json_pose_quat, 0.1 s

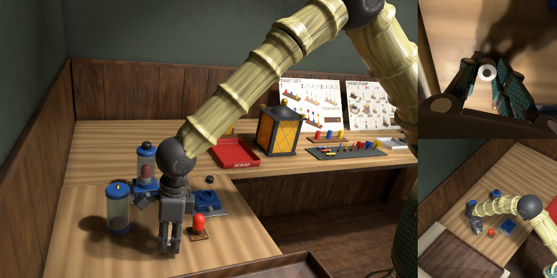R 773 58 33, 0 1 -100, 17 -98 -1, 28. Camera 683 576 550, 4 -91 -41, -99 -10 11
{"arm": {"position": [0.773, 0.058, 0.033], "rotation": [0.004, -0.996, -0.087, -0.003], "gripper": 0.028}}

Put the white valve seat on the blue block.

{"arm": {"position": [0.773, 0.056, 0.050], "gripper": 0.016}}
